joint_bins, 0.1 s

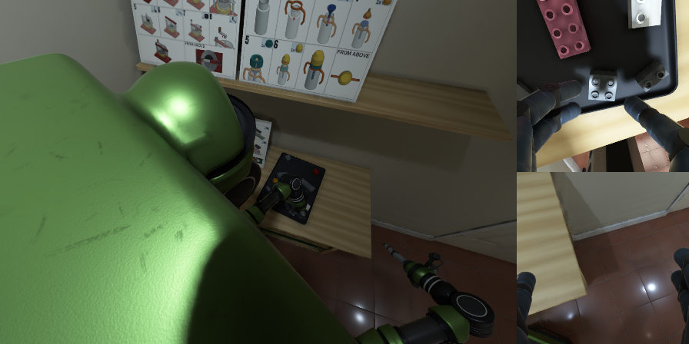R joints 12 6 98 49 -97 45, 597 -201 1054, 62 19 -76, 43 -89 13, 126, tips 0 -75 146, 12 74 147, -12 74 147. L joints 11 -13 101 40 -88 88, 384 210 909, 0 0 -100, 19 -98 0, 40, tips 0 29 145, 12 -28 147, -12 -28 146. Torso joints 815. Base. Head 58 59. Camera 68 57 1805, 27 44 -86, 85 -53 0

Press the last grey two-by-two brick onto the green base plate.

128 128 128 128 128 128 255 128 128 128 128 128 128 128 128 128 128 129 125 128 130 126 82 128 128 128 128 128 128 128 128 128 128 128 128 128 128 128
